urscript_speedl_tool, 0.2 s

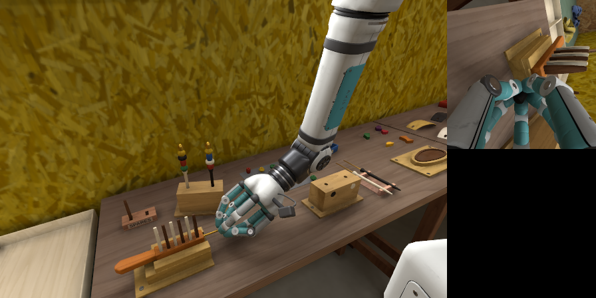R -23 378 350, -80 50 -34, -52 -27 81, 8, tips 0 -11 145, 11 -4 146, 7 11 146, -7 9 146, -11 -4 147. Base. Camera 424, -3 46 89, 100 7 0

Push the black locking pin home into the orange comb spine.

speedl(in_tool([0.000, 0.000, 0.000, 0.00, 0.00, 0.00]), a=5)
rq_move(201)
set_thumb([0.000, 0.000, 0.005])
set_index([0.000, 0.000, 0.006])
set_middle([0.006, 0.001, 0.007])
set_ring([0.003, 0.000, 0.010])
set_little([-0.006, 0.002, 0.014])
set_base([0.000, 0.000, 0.00])
